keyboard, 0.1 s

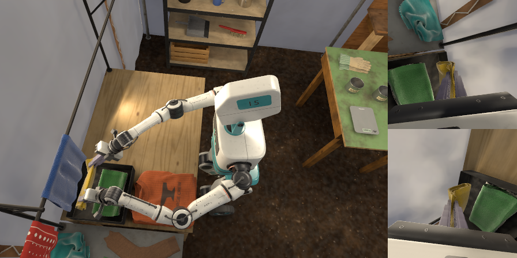R -446 1283 434, -71 64 -29, 68 73 -6, 8. L -461 1285 261, -72 69 7, -68 -73 6, 12. Base. Camera 2304, 5 89 45, 100 -6 0

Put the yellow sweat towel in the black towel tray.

R> d1 f10 l1 x2 L> f10 l1 x3
